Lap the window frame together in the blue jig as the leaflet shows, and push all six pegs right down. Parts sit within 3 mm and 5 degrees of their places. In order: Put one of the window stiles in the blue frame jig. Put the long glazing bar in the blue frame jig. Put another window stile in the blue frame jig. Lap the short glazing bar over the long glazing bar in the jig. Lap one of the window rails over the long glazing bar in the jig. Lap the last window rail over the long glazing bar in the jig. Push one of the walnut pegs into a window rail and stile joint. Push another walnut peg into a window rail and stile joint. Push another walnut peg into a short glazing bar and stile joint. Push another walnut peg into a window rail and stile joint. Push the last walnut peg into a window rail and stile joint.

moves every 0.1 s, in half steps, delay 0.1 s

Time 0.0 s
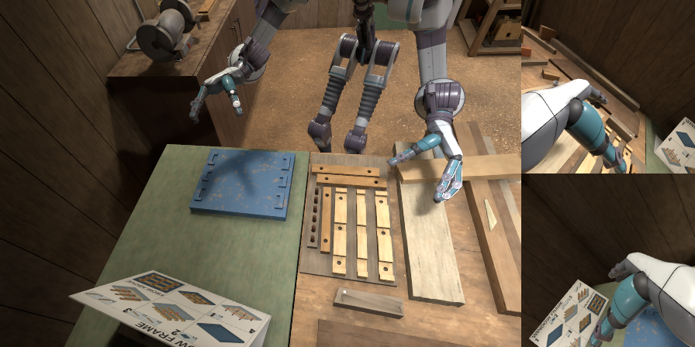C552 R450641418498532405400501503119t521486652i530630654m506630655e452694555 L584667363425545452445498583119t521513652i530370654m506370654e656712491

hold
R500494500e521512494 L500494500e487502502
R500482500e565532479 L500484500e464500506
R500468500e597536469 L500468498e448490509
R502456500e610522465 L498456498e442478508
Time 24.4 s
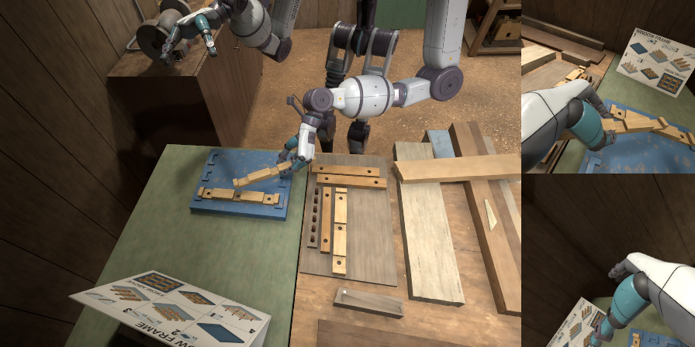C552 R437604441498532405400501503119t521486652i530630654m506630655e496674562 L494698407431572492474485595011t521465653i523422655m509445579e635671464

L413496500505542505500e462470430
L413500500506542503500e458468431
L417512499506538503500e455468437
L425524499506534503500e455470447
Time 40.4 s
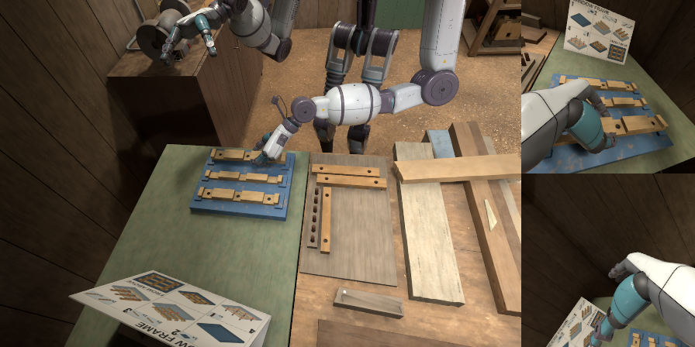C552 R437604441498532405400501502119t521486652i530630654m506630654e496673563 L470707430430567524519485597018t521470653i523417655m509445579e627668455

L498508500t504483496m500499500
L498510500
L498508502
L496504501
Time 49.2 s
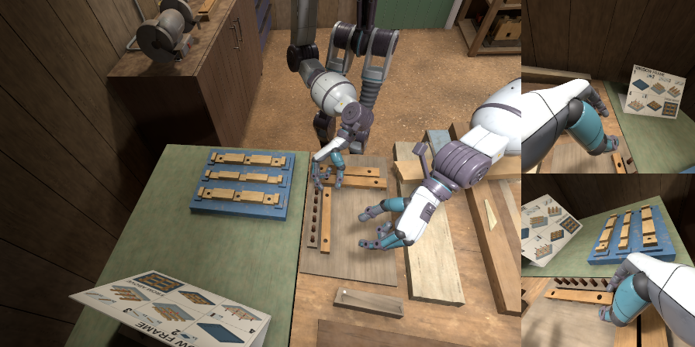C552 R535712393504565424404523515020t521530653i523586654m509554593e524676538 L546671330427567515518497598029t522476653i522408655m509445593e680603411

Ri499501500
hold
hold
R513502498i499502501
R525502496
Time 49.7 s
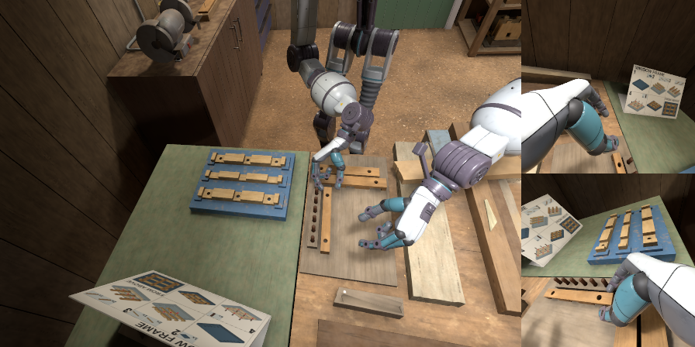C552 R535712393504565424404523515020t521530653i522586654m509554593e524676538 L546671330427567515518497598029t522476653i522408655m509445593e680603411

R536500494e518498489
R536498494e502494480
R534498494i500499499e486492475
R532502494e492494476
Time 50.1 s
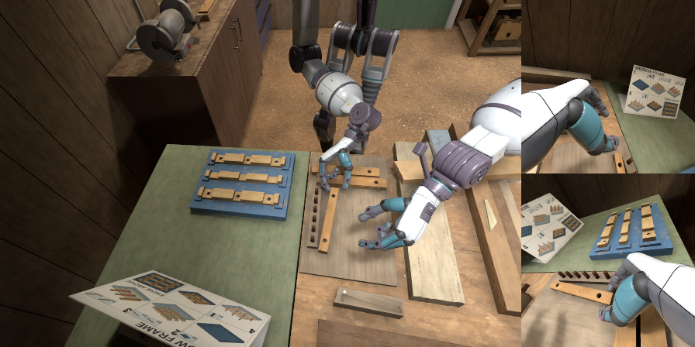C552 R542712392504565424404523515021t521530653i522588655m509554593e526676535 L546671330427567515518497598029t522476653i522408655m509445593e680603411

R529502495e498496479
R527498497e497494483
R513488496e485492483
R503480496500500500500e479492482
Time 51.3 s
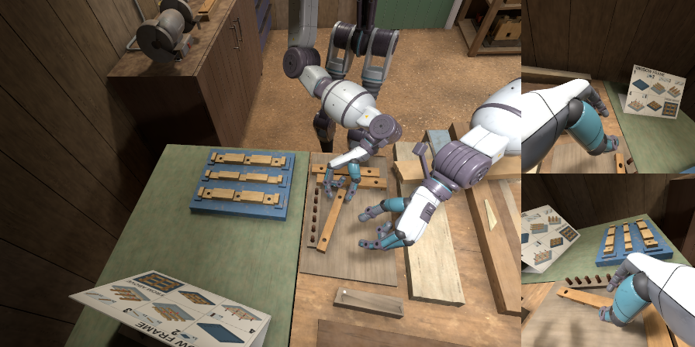C552 R541708379483572432406509533020t521530653i522587654m509554593e521663506 L546671330427567515518497598029t522476653i522408655m509445593e680603411

R483498460513516508500e517446420
R486498467511514508500e514450433
R493500482e506466456
R497502493e496482479
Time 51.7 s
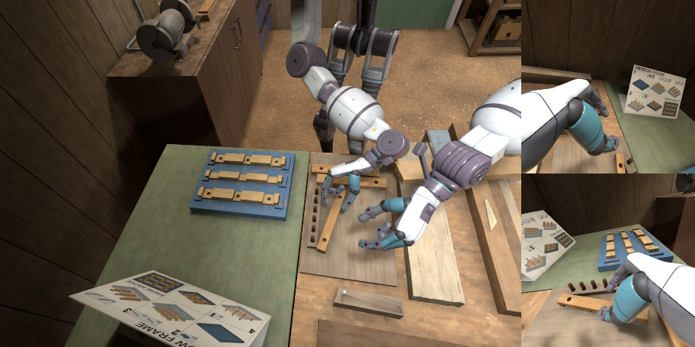C552 R537709371472575440410501543020t521530653i522587654m509554593e524653490 L546672330427567515518497598029t522476653i522408655m509445593e680603411

hold
hold
hold
hold
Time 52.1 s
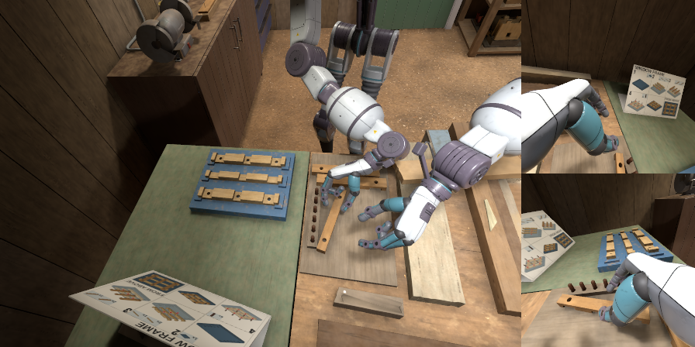C552 R537709371471575440410501544020t521530653i522587654m509554593e523650488 L546671330427567515518497598029t522476653i522408655m509445593e680603411

R503514496500498500500e495494493
R503530496e496488487
R503536496500498500500e502490490
R502530498t500501500i500499500
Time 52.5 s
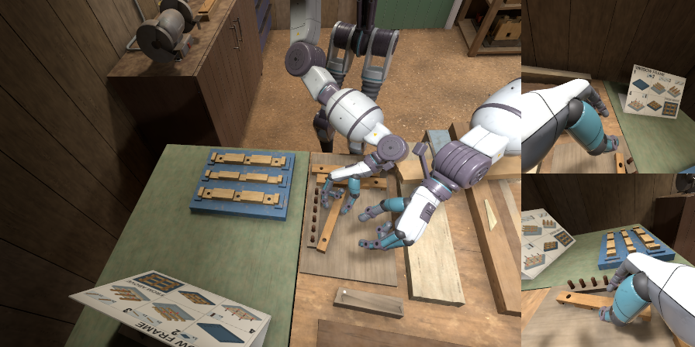C552 R537713371472575440410500543020t521530653i522587654m509554593e523649486 L546672330427567515518497598029t522476653i522408655m509445593e680603411

R502520500t500505500i500496500
R500510500t500508500i501493500
R500504500t500510500i501490500
Rt500510500i501489500
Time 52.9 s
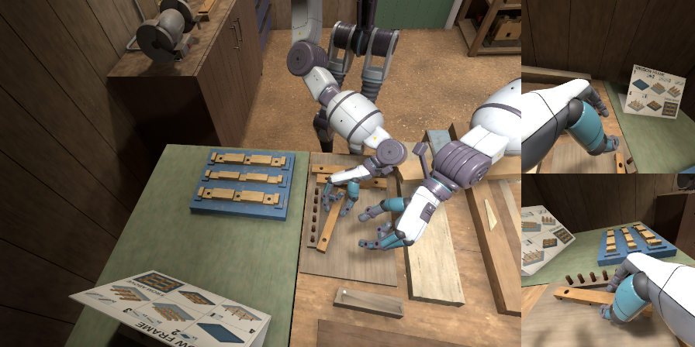C552 R538716370472575440409501542012t521535653i523582655m509554593e525649486 L546671330427567515518497598029t522476653i522408655m509445593e680603411

Rt500501499i500498499m500500499
Rt501507497i501493497m500500496
Rt501514495i502487495
Rm500500496
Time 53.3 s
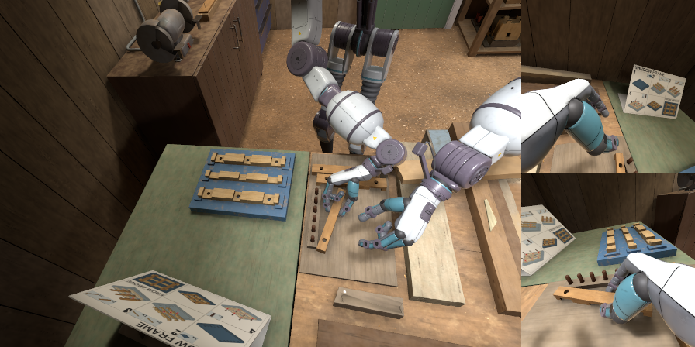C552 R538716370472575440409501542010t522536653i523580654m509554591e525649486 L546672330427567515518497598029t522476653i522408655m509445593e680603411

R500496500498500502500t501515496i502486496m500500496
R502476502493500503500m500500496
R500452502489500506500m500500496
R495422503489498504500m500500496e458498505
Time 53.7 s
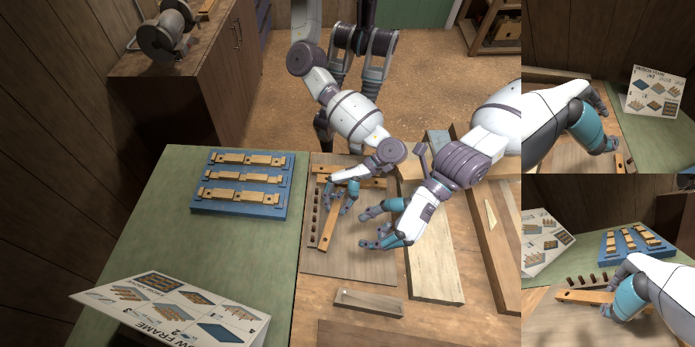C552 R538713371472573438409501542009t521537653i523580654m509554586e524649486 L546672330427567515518497598029t522476653i522408655m509445593e680603411

R486410512e442496506
R459428533498496502500m500500496e416504525
R433462557500494500500e403520553
R416486572500494500500e409542587
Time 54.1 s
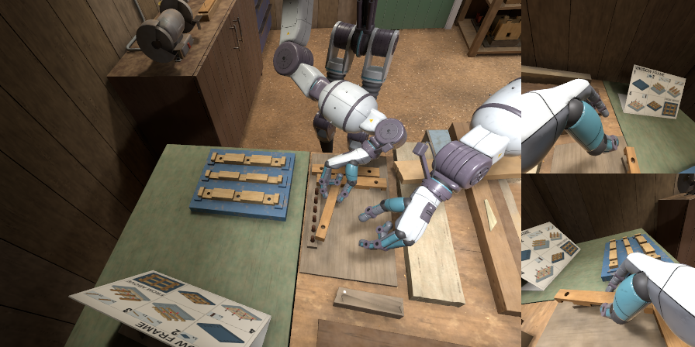C552 R533698375472570434408501540009t521537653i523580654m509554581e512649489 L546672330427567515518497598029t522476653i522408655m509445593e680603411

R413492576500492500500m500501498e435556610
R413500578500492502500e451560623
R409498573498492502500e441540613
R408498571498492502500e423518598
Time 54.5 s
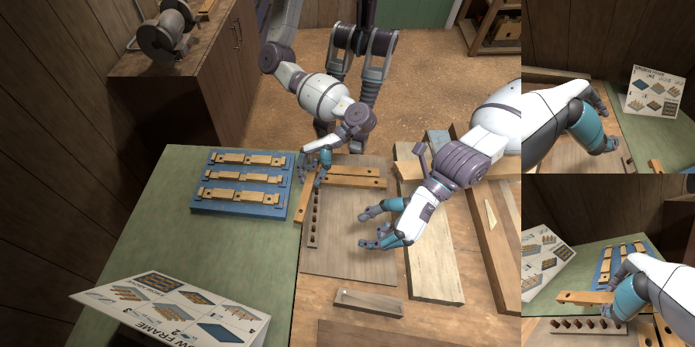C552 R516696390476570433406501535010t521537653i523580654m509555579e497659510 L546671330427567515518497598029t522476653i522408655m509445593e680603411

R405498566500492502500e427510597
R401498561500492502500e439510601
R400496557500492502500e434500594
R397496552500492502500e424484584
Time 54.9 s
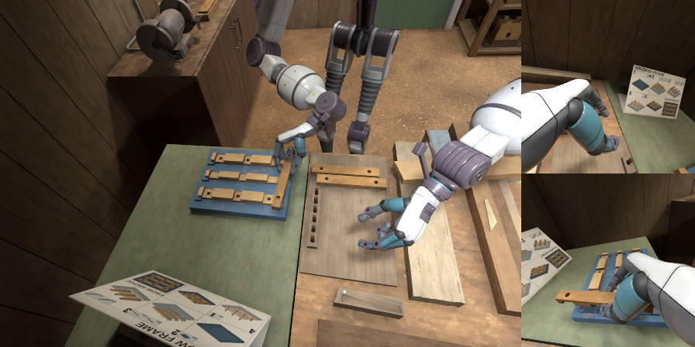C552 R497696403480570432404501529010t521537653i523580654m509555579e483662530 L546671330427567515518497598029t522476653i522408655m509445593e680603411

R394494546498492500500e419472577
R391494541498490500500e422466573
R391498539500490500500e424462571
R395504538500490500500e431460567
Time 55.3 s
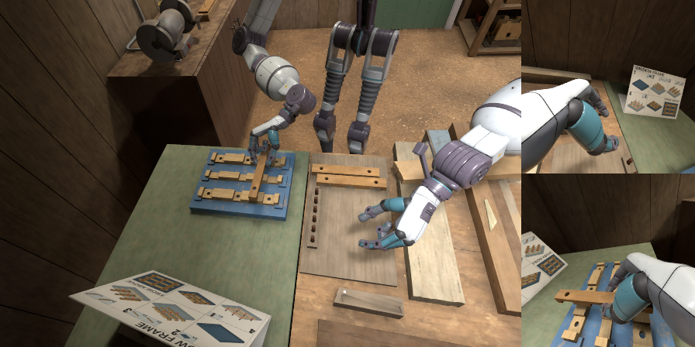C552 R476695413484570430403501523010t521537653i523580654m509555579e467658546 L546671330427567515518497598029t522476653i522408655m509445593e680603411

R403506531500492500500e442462561
R437526523e468478541
R472542511500498500500t503515496e494496519
R495536503e505506507
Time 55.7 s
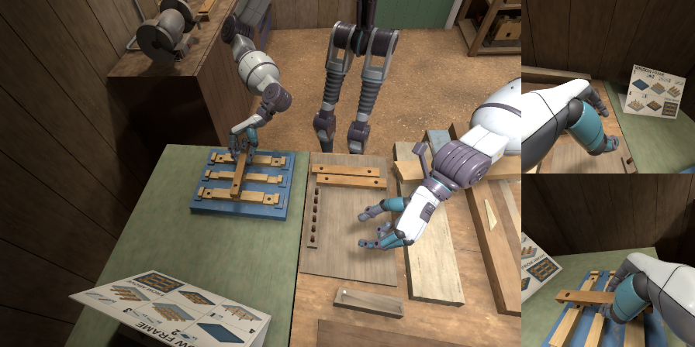C552 R460699419488570430402501518010t521537653i523580654m509555579e456651558 L546671330427567515518497598029t522476653i522408655m509445593e680603411

R500518500
R502506500
R500502500
hold
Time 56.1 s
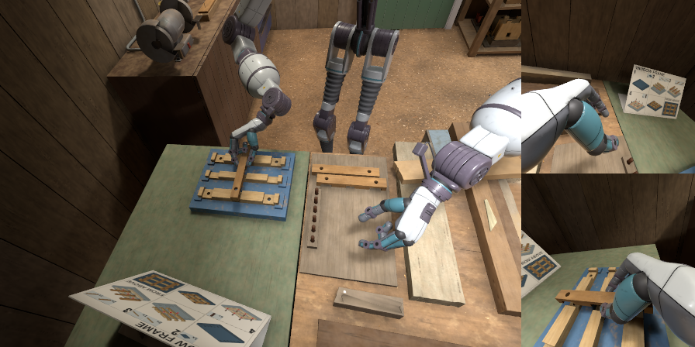C552 R459702418488570430402501518010t521537653i523580654m509555579e457652559 L546671330427567515518497598029t522476653i522408655m509445593e680603411

hold
hold
hold
R500502500
R502504498498502500500
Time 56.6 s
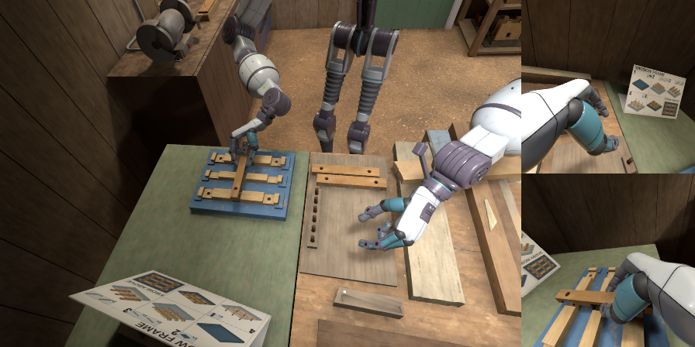C552 R459702418488570430402501518010t521537653i523580654m509555579e457652559 L546671330427567515518497598029t522476653i522408655m509445593e680603411

R502508498496504497500
R502512498497502495500
R500512498
R500510500
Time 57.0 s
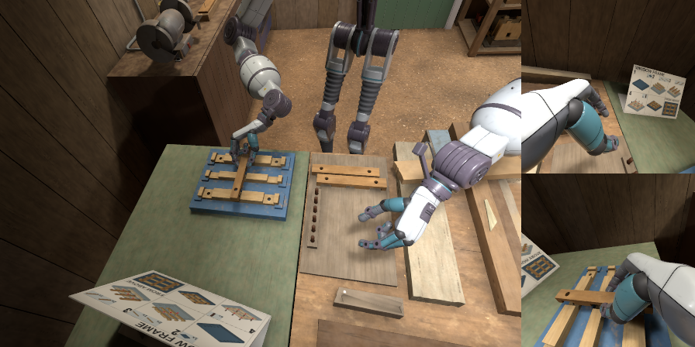C552 R460704418488569429402503519010t521537653i523580654m509555579e458653558 L546671330427567515518497598029t522476653i522408655m509445593e680603411

R500510500
R500512500
R500512500
R500512500
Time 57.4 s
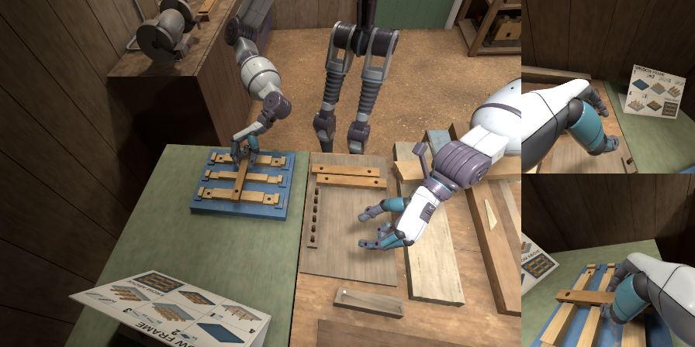C552 R460706418488569429402503519010t521537653i523580654m509555579e459653558 L546671330427567515518497598029t522476653i522408655m509445593e680603411

R500512500
R500512500e501500496
R500512502e500498498
R500512502e502500498
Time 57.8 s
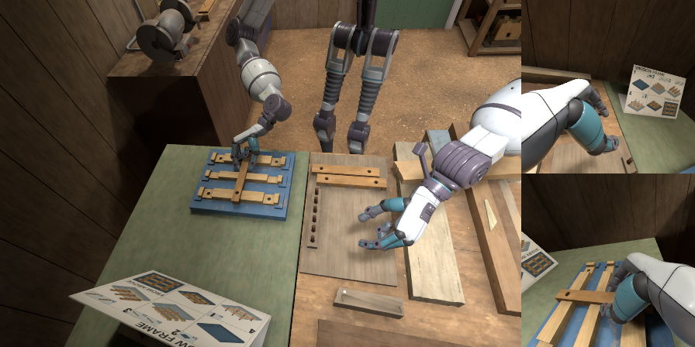C552 R460709418488569429402503519010t522537653i523580654m509555579e460654558 L546671330427567515518497598029t522476653i522408655m509445593e680603411

R500512500e504504499
R500510500e502504498
R500508500e502502498
Re502500498
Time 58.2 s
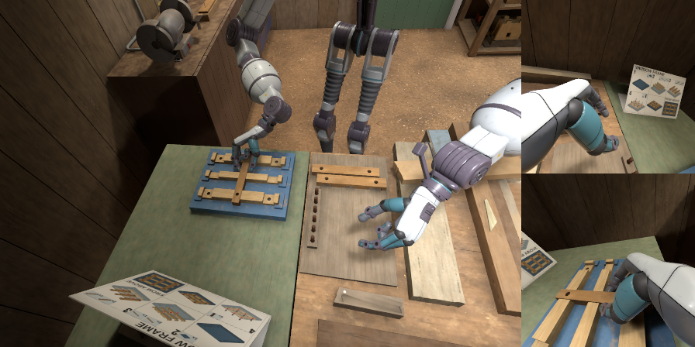C552 R459711418488569429402503519010t522537653i523580654m509555579e460654558 L546672330427567515518497598029t522476653i522408655m509445593e680603411

hold
hold
hold
Rt502512497i501489497
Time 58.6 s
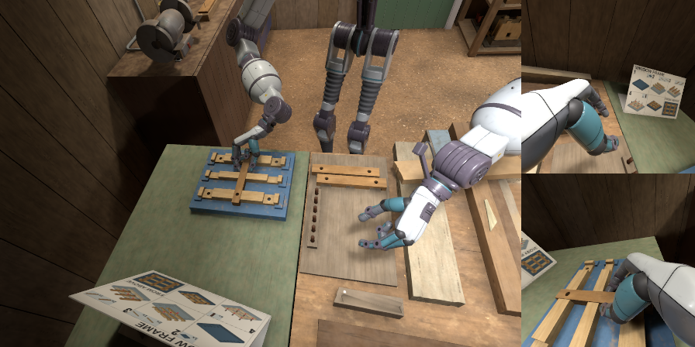C552 R459711418488570429402503519010t522537653i523580654m509555578e460654558 L546672330427567515518497598029t522476653i522408655m509445593e680603411

Rt501504499i501496499
R500502500t500499500i500501500
hold
Rt500499500
Ri500501500
Rt500498500i499502500
Rt500496500i499504500
Ri500502500
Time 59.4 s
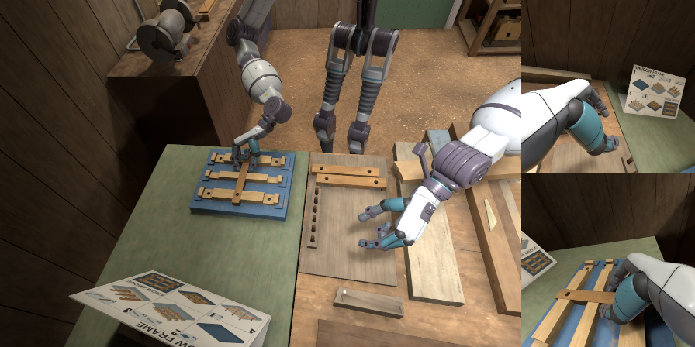C552 R459711418488569429402503519014t521534653i523583654m509555578e460654558 L546671330427567515518497598029t522476653i522408655m509445593e680603411

R500498500t500499500i500499500
R502476498t501496500i500502500m500500503
R504450499t500493500i499506500m500496506e486488501
R523436498500488498500i499507500m500498510e474480507
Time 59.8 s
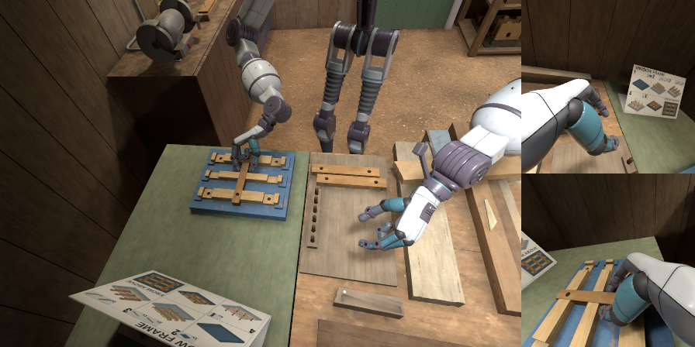C552 R460710418488569429402503519018t521531653i523584654m509555579e460654558 L546672330427567515518497598029t522476653i522408655m509445593e680603411

R545444498501476496500m500499509e469476515
R565468498501466496500m500502507e472478519
R574488497501460494500i500501500m500502504e477480516
R576500496503458494500e479480514
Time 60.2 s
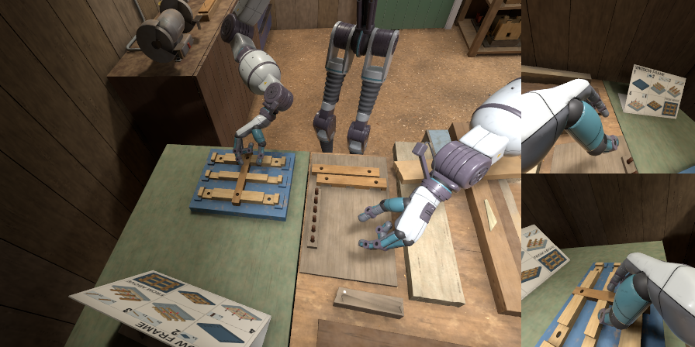C552 R468699418499570428400505506027t521525653i522591654m509553590e455650560 L546671330427567515518497598029t522476653i522408655m509445593e680603411

R578502496503458494500m500500502e478482510
R574500495501458494500e477480506
R576502496501458492500e477480502
R576500494501458492500e479478494
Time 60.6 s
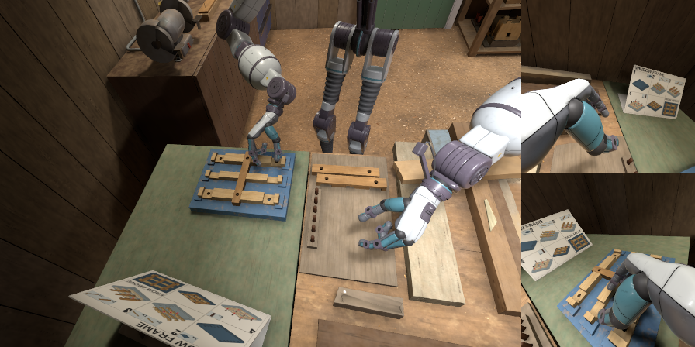C552 R485699417521571433403508477028t521524653i522592654m509554593e451646562 L546672330427567515518497598029t522476653i522408655m509445593e680603411

R576500494501458494500e480476488
R578502494503458494500e479476482
R578502494503458494500e480476476
R579500492503458492500e479474468
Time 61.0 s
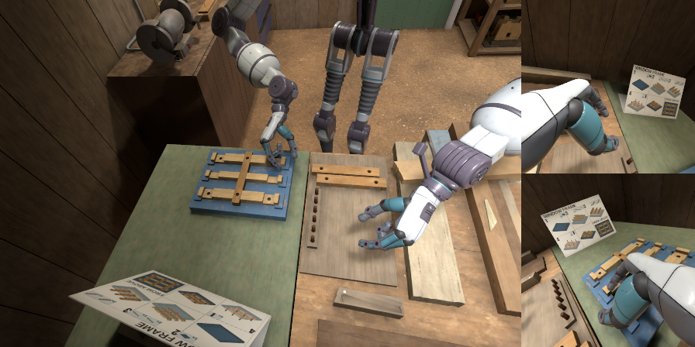C552 R501700416542571443413512451028t521524653i522592654m509554593e447642560 L546671330427567515518497598029t522476653i522408655m509445593e680603411

R577500492501458492500e479472462
R579500492501456492500
R579502492503458494500
R579500490503458494500
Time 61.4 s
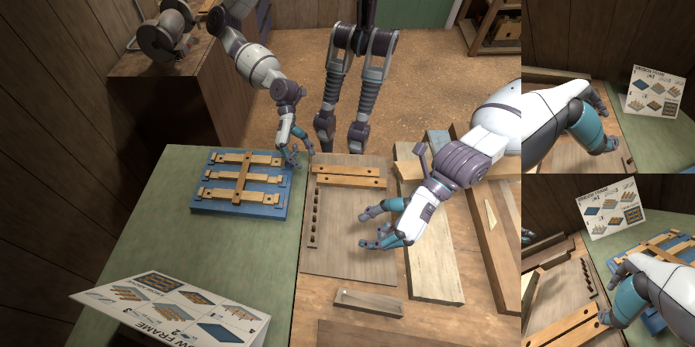C552 R518700415559569459432516429028t521524653i522592654m509554593e444638552 L546672330427567515518497598029t522476653i522408655m509445593e680603411

R579500490503458494500e484456422
R581500490503458494500e484448412
R579500488503458494500
R581502488503458492500
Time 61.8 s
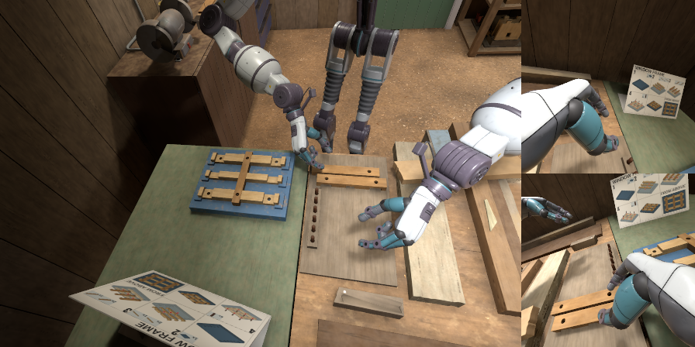C552 R535700415570568479455519413028t521524653i522592654m509554593e441630538 L546671330427567515518497598029t522476653i522408655m509445593e680603411

R575504489503460494500
R552520491503470496500
R527536495502484498500
R510534500
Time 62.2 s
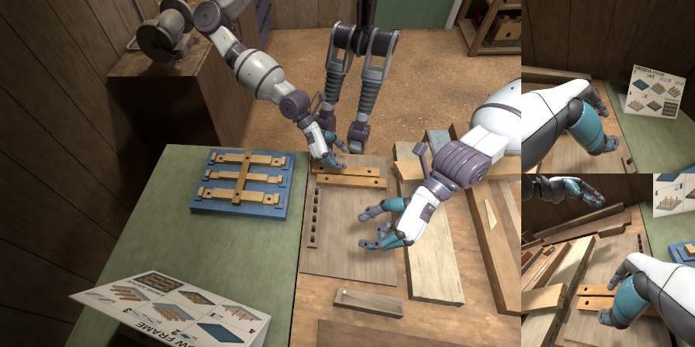C552 R550701414576565499480522404028t521524653i522592654m509554593e441620518 L546671330427567515518497598029t522476653i522408655m509445593e680603411

R504516501500498500500
hold
hold
hold
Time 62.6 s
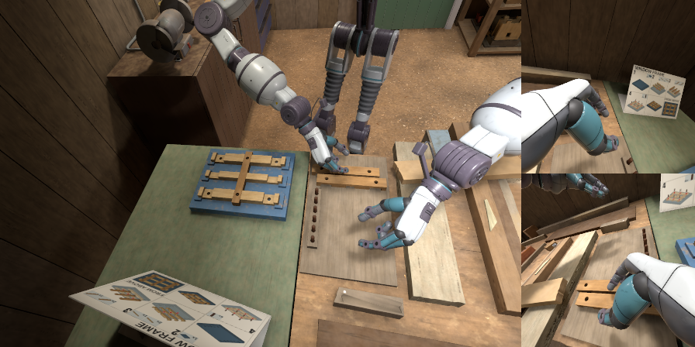C552 R551706414576565501483522404028t521524653i522592654m509554593e443620515 L546671330427567515518497598029t522476653i522408655m509445593e680603411

hold
R499508504
R497516508502498500500e499494492
R497522508e502494490
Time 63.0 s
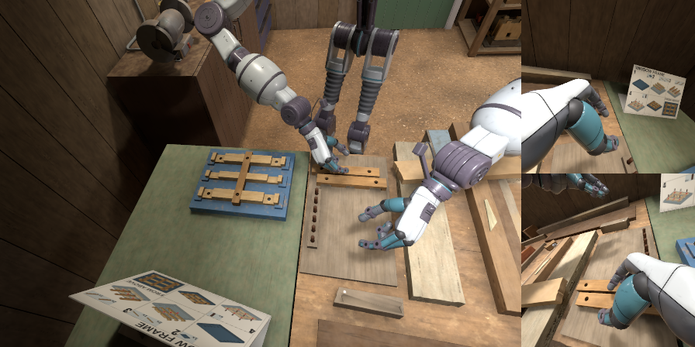C552 R552706414576565501483522404028t521524653i522592654m509554593e443620516 L546671330427567515518497598029t522476653i522408655m509445593e680603411

R498516502e503498492
R500512500
hold
hold
